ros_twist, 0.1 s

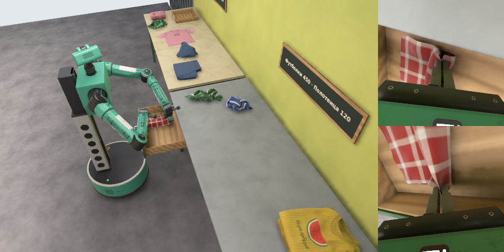R 364 -79 734, -2 38 -92, 0 -93 -38, 6. L 585 -81 736, 10 38 -92, 5 -93 -37, 2. Base. Camera 423 -1884 2297, 13 73 -68, 97 -23 -6

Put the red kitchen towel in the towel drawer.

right_twist: {linear: {x: -0.004, y: -0.041, z: -0.053}, angular: {x: 0.00, y: 0.00, z: 0.00}}
right_gripper: {position: 0.007}
left_twist: {linear: {x: -0.001, y: -0.039, z: -0.052}, angular: {x: 0.00, y: 0.00, z: 0.00}}
left_gripper: {position: 0.000}
cmd_vel: {linear: {x: 0.000, y: 0.000}, angular: {z: 0.00}}
